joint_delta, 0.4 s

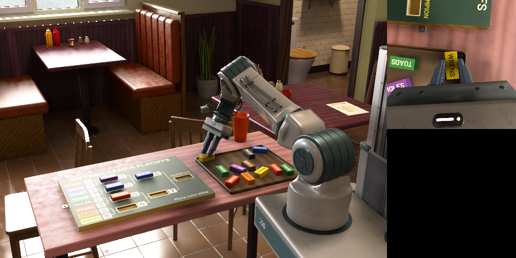R joints 76 70 -32 61 59 78 42, 150 -630 42, 46 16 -87, 34 -94 0, 24. Torso joints 436. Base. Camera 594 856 748, -24 -90 -37, -97 26 -1

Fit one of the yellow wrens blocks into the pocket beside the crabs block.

R445429480595506491498476 B500500500
